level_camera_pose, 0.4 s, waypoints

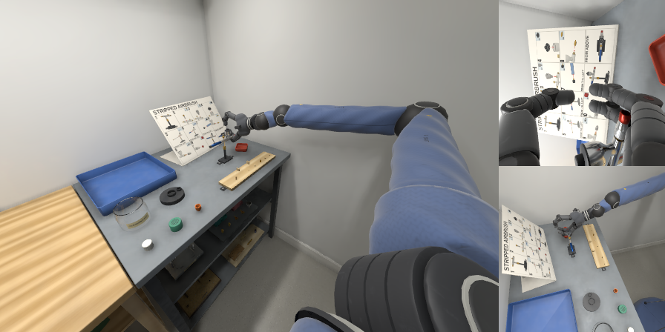R -132 321 891, -74 33 58, 26 94 -20, 22, tips 0 -23 158, 15 20 160, -15 23 160. Base. Camera 466, 0 54 84, 100 0 0
R467580473426533558526594480022t500500500i500500500m500500500 B500500500

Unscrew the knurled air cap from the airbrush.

R467587473426534558527594479017m500493498
